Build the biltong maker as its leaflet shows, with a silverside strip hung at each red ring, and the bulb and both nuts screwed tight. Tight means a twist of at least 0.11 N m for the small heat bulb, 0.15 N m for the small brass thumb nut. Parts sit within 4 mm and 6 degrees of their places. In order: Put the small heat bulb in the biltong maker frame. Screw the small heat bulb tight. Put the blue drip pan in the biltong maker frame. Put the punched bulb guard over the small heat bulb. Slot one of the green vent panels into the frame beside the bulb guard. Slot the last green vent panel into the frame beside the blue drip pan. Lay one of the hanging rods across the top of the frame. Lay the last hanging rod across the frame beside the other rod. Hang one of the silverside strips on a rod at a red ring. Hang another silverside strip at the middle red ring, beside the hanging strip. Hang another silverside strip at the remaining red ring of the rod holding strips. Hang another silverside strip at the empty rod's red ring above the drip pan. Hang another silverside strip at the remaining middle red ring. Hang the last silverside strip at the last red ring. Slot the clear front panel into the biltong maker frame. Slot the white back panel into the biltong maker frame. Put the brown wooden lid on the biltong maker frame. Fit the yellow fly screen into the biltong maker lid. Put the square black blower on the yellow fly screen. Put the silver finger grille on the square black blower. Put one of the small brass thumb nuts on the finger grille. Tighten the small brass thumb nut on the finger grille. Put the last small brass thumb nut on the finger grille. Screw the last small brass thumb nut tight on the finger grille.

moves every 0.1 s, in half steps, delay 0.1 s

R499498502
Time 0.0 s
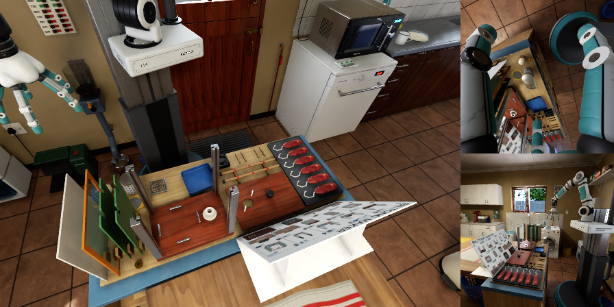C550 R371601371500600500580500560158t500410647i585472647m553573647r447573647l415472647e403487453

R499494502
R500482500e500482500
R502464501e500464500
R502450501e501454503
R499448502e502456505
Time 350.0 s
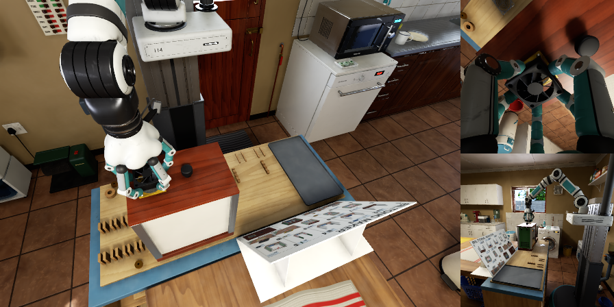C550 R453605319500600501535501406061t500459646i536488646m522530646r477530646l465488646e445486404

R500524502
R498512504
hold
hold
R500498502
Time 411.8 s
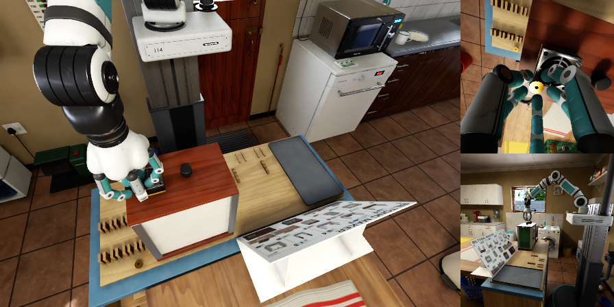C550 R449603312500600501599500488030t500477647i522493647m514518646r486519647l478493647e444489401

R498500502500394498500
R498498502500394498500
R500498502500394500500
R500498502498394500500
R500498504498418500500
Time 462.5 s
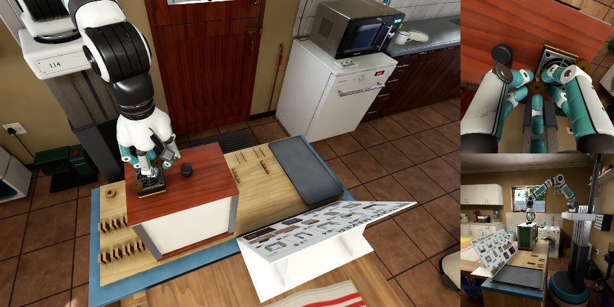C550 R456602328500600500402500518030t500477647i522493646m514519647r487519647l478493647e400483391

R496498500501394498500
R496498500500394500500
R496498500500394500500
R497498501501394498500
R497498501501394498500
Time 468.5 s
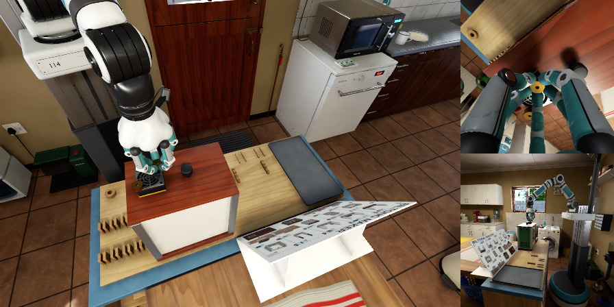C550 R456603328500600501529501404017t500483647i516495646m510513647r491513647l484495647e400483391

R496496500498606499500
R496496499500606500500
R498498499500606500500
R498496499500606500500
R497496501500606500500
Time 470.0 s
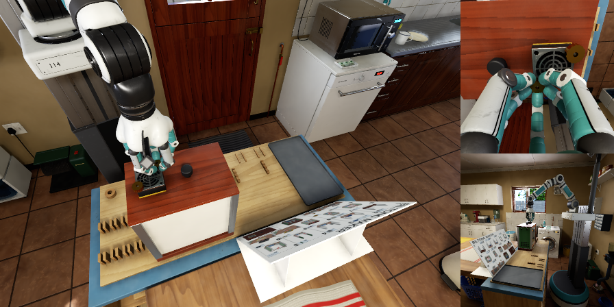C550 R457603328500600500419500559017t500483647i516495647m510514648r491513647l484495647e400483391

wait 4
R496494500t500505498i494502497m496493496r503494497l506502497
Rt500501499i499500499m499498499r501499499l501501499
Rt500499500i501500500m500501500r500501500l499500500
Rm500501500r500501500
Ri501500500m500501500r499500500l499500500
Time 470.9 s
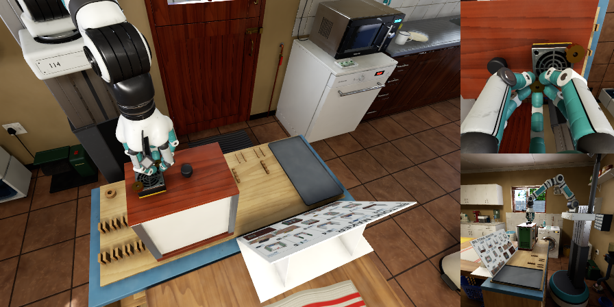C550 R456603328500600500419500559020t500481647i518494647m511515648r490514648l483494647e400483392

R497498501t500499500m501501500r499501500
Rt500496499i503499499m502503499r498503499l497499499
Rt500495499i504499500m503504499r497505499l496499500
Rt500497500l496499500
Rt500499500r498502500
R496498500500486500500m501500500
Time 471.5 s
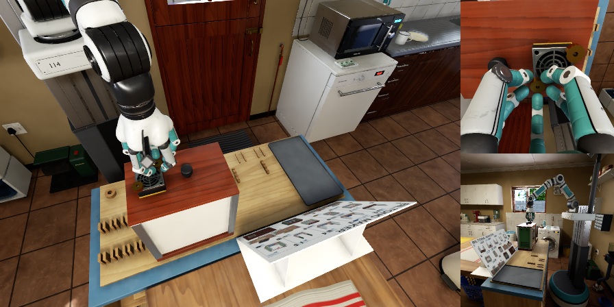C550 R457603328500600500419500559030t500477646i521493646m513518647r487518646l479493647e400483392

R496498500500448500500
R496498500500412500500
R497498501500396500500m499500500
R497498501501394498500
R496498500501394498500
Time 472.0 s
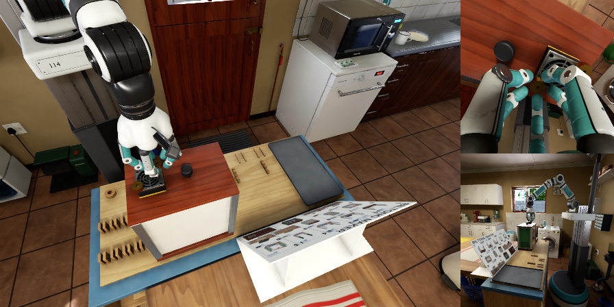C550 R457603328499600500400499508031t500477646i522493647m514519647r486518647l478493647e400483392

R496498500500394500500
R496498500500394500500
R497498501500396500500
R497498501501396498500
R497498501501394498500
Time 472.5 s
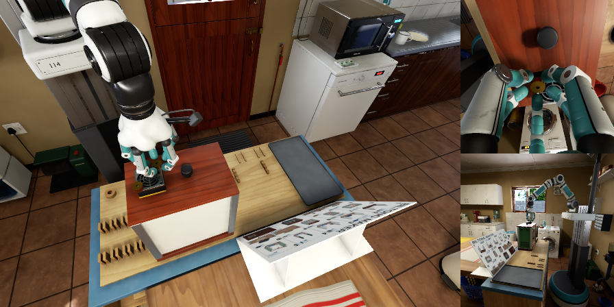C550 R456603328500600500437500422030t500477646i522493647m513519647r486518647l478493647e400483392

R496498500500394500500
R496498500500394500500
R496498500500394500500
R496498500500394500500
R497498501500394500500
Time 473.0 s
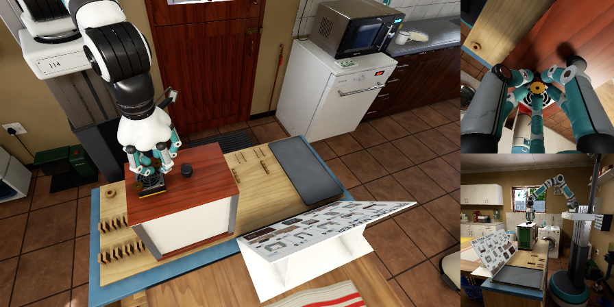C550 R456603328500600500529500404030t500477646i522493647m513519647r486518647l478493647e400483392

R497498501500394500500
R496498500500394500500
R496498500500394500500
R496498500500394500500
R497498501500394500500
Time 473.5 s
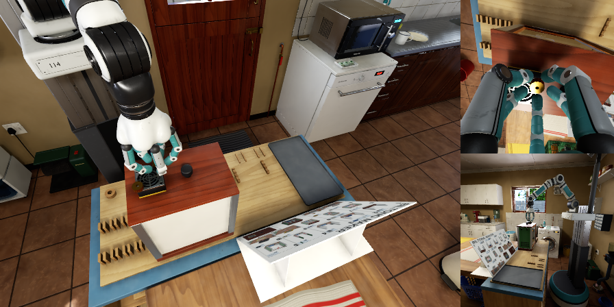C550 R456603328500600500598500481030t500477646i522493647m513519647r486518647l478493647e400483392

R497498501501394498500
R497498501501394498500
R496498500500396500500
R496498500500396500500
R497498501500394500500
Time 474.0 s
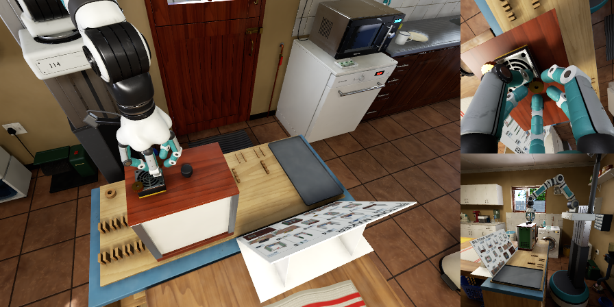C550 R456603328500600500578500563030t500477646i522493647m513519647r486518647l478493647e400483392

R496498500500394500500
R496498500500394500500
R496498500500406500500
R498498499501446498500
hold
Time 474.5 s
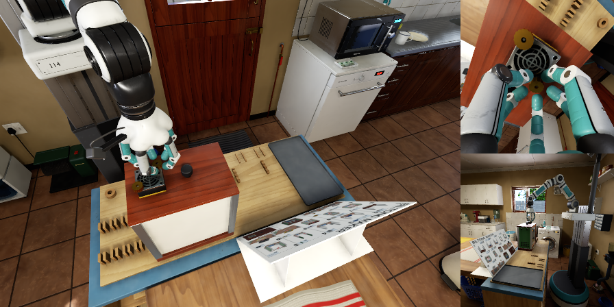C550 R456603328499600500494500600030t500477646i522493647m513519647r486518647l478493647e400483391

R496498500498498499500
hold
hold
hold
hold
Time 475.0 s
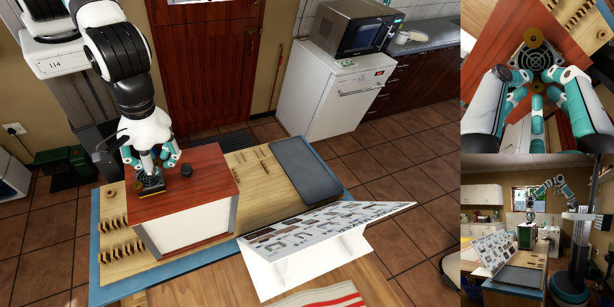C550 R456603328500600500487500599030t500477646i522493647m513519647r486518647l478493647e400483392

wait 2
Rt500502500i497501500m498497500r502498500l502501500
Rt500505500i495501500m497495500r503496500l505501500
Rm497495500r503496500
Rt500505500i495502500m496495499r503496500l505501500
Rt500501500i495502500m496495499r503496500l505502500
Rt500499500i495502500m499499500r503496500l501501500
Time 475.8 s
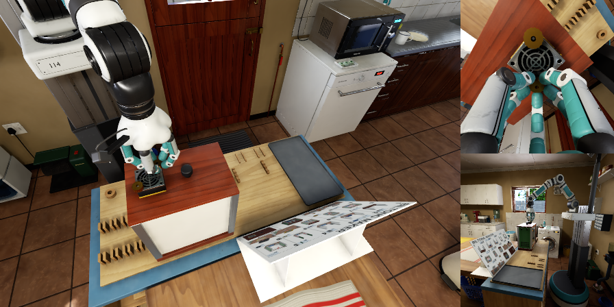C550 R456603328500600500487500599020t500481647i517495647m510514647r490514647l483494647e400483392

R497500501t500503499i496501498m498496498r502497498l504501498
Rt500507497i492502495m495492495r504494495l508503495
Rt500510495i488504492m492489493r507491493l513504493
Rl512504493
R496498500500514500500l511504494
R496498500500552500500t500508496m493489493r506491494
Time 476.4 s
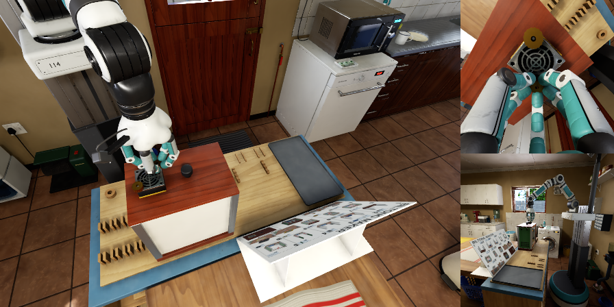C550 R456603328500600500487500599017t500483646i515495647m509513647r491513646l484494647e400483392

R497498501500588500500
R497498501500602500500
R496498500500606500500
R496498500500606500500
R496498500500606500500
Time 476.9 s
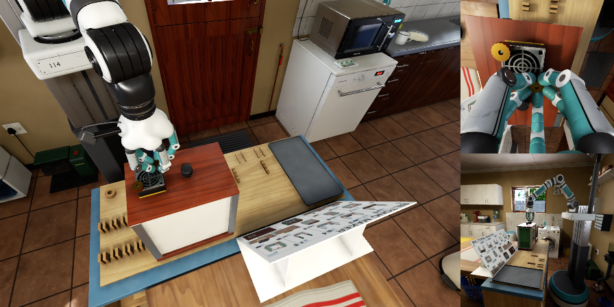C550 R457603328500600500557500582017t500482646i515495647m509513647r491513646l484495647e400483391

R496498500500606500500r504490495l511502494
R496498500500606500500
R495498502500606500500
R496498500500606500500
R496498500500606500500
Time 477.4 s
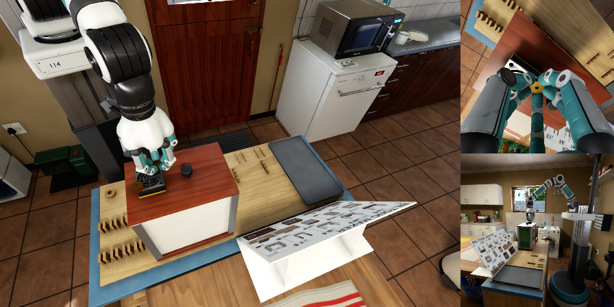C550 R457603328500600500600500499017t500482646i515495646m509513647r491513646l484495647e400483391

R496498500500606500500
R496498500500606500500
R497498501500606500500
R497498501500606500500
R497498503500606500500i490505494
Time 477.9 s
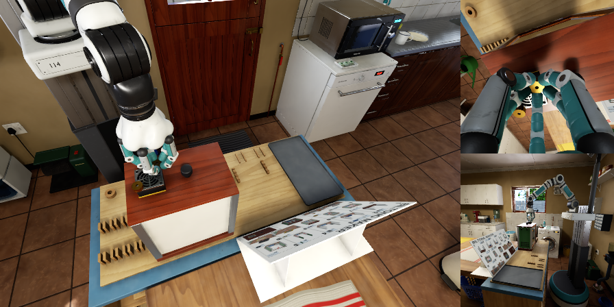C550 R457603328500600501555500417017t500482646i515495646m509513647r491513646l484495647e400483391

R497498503500606500500
R497496501500606500500
R496496500500606500500
R496498500500606500500
R496498500500606500500
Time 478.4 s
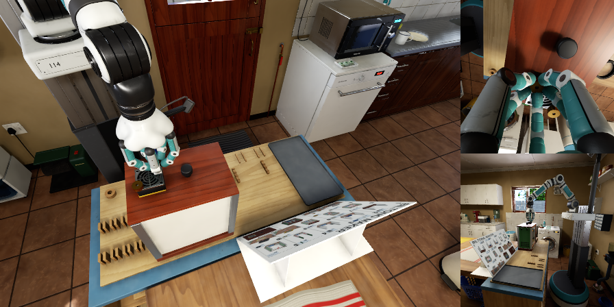C550 R456603328500600501462501408017t500482646i515495646m509513647r491513646l484495647e400483391

R497496501500606500500
R497496501500606500500
R497496501500606500500
R496498500499606502500i490507494r503488494l512499494
R496496500499606502500
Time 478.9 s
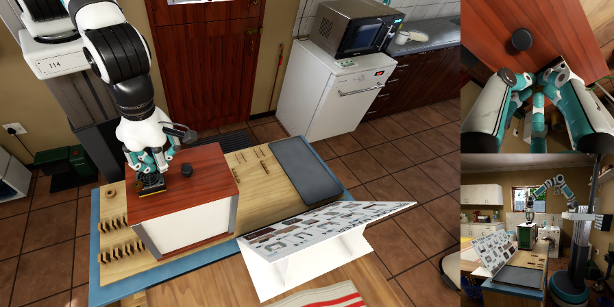C550 R456603328500600501402500480017t500483646i514493646m511511647r492515646l483497646e400483391

R497496501498608499500i491510494m490493494r501487494l513497494
R498496499498594499500
R498496499500556500500i492512494m489494494r500486494l514495494
hold
hold
